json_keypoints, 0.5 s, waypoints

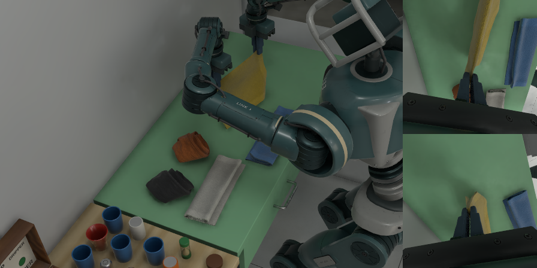R 523 -175 942, -1 0 -100, -100 2 1, 5. L 521 42 941, -2 0 -100, -100 1 2, 4. Base. Camera -533 1157 2174, 52 -51 -68, -75 -66 -8
{"right": {"points": [524.0, -175.0, 1061.8, 535.1, -175.6, 941.7, 510.6, -175.1, 941.9]}, "left": {"points": [523.1, 42.3, 1061.2, 508.8, 42.5, 941.4, 533.1, 42.2, 941.0]}, "base": [0.0, 0.0, 0.000]}

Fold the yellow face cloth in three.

{"right": {"points": [530.5, -129.6, 1091.2, 534.6, -129.7, 970.8, 514.8, -132.1, 971.8]}, "left": {"points": [498.6, 84.3, 1089.2, 482.5, 82.8, 969.9, 502.3, 85.3, 968.8]}, "base": [-0.1, 0.2, 0.000]}
